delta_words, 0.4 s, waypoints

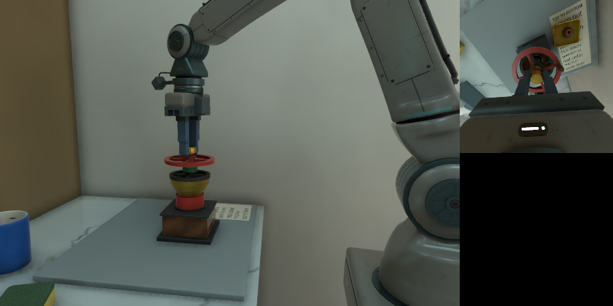R -90 107 682, 0 100 0, 44 0 90, 27. Camera 316, 0 17 99, 100 -1 0

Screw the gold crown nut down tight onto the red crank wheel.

R down 1 away 1 cw 8 close 27
